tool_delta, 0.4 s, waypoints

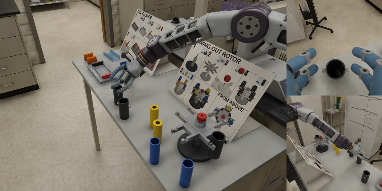R -127 563 882, -75 64 -13, -18 0 98, 68, tips 18 -41 147, 18 42 147, -18 42 146, -18 -42 147. Base. Camera 680, 0 58 81, 100 0 0

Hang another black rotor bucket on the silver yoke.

R489500509500500500466t500518500i500482500m500481500r500518500 B500500500
